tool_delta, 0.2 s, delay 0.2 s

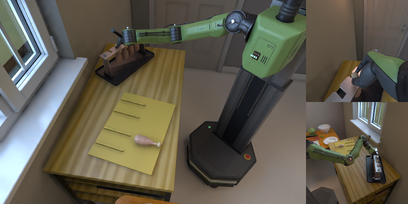R -199 730 1072, -55 81 20, 30 -4 95, 8, tips 16 30 124, 15 62 126, 7 45 63, -10 43 56. Base. Camera 913, 1 76 65, 100 -1 0

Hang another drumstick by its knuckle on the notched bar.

R500500499500500500504t500497500i499503500m500500500r500500500
